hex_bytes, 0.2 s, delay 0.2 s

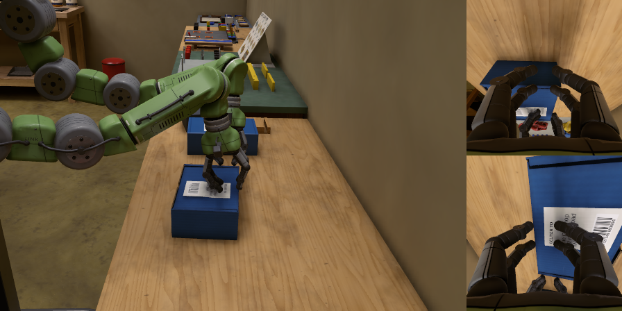R 9 504 931, 21 98 0, -98 21 2, 32, tips 18 -24 147, 18 24 146, -18 24 147, -18 -24 147. L 4 515 1085, 0 95 -31, 100 0 -1, 22, tips 19 19 147, 18 -19 147, -18 -19 146, -18 18 146. Base. Camera 603, 2 42 91, 100 -4 0

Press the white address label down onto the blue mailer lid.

8278997E4800800800B608008008008008008008008008008008008007FA80580E800800800D22800800800800800800800800800800800800800800800
